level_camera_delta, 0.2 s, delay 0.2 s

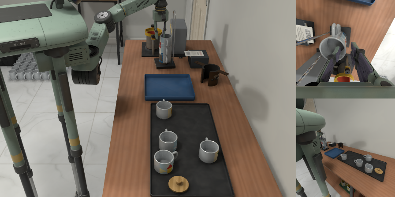R 77 671 1672, 1 100 0, -98 1 -19, 30. Base. Camera 1674, 0 56 83, 100 -1 0

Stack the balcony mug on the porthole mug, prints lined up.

R488462443500500501500
